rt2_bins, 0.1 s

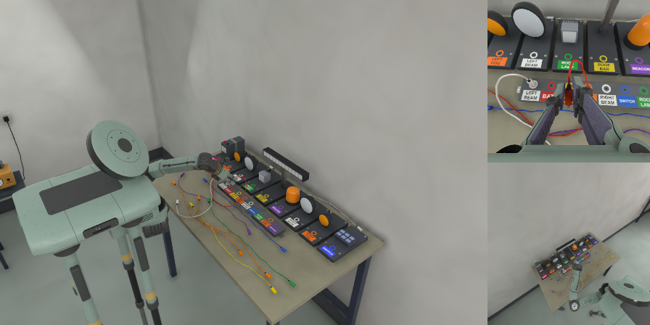R 726 109 134, 65 3 -76, 5 -100 0, 12. Base. Camera -169 -1246 1301, 49 68 -55, 81 -59 -1

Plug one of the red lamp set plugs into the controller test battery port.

0 134 141 123 129 117 119 254 128 128 128
